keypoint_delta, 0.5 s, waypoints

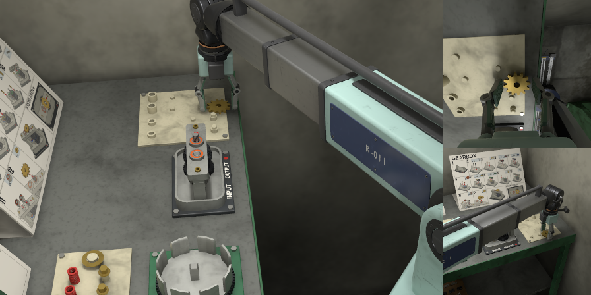R -56 910 1292, 0 100 0, 100 0 5, 56. Base. Camera 934, -3 62 78, 100 5 0

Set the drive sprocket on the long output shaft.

R500500500539501502461500498 B500500500
